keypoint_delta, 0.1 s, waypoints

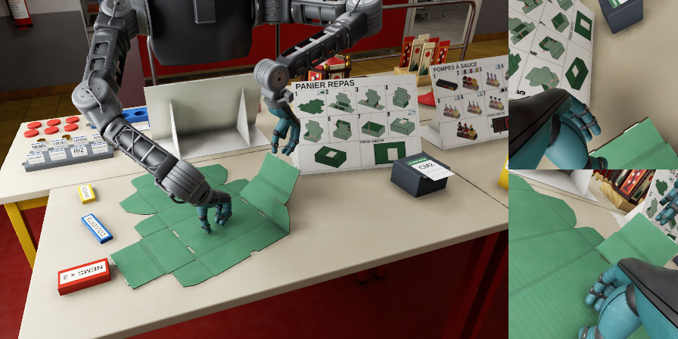R -126 657 818, -1 100 -2, 56 2 83, 30, tips 15 24 124, 24 69 125, 6 69 125, -10 40 66. L 62 532 997, -30 92 -25, -72 -39 -58, 30, tips 15 -24 124, 24 -70 125, 6 -69 125, -10 -40 66. Base. Camera 1474, -1 51 86, 100 3 0

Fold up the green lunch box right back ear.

R497520508492497489500501499t500500500i501512502m500501500r500500500 L456497545505505506499500502t500500500i500501500m500500500r500500500 B500500500
